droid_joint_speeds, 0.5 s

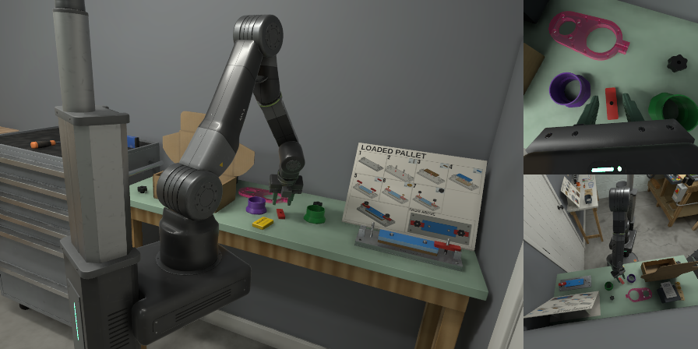R joints -9 38 102 51 26 93, 510 106 914, 31 39 -87, 78 -62 0, 43. Torso joints 499. Base. Camera -362 -682 1382, 66 69 -30, 73 -68 7

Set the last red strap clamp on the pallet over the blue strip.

[0.05, 0.18, -0.02, 0.28, -0.06, -0.37, 0.61, 0.000, 0.000, 0.000, 0.000]
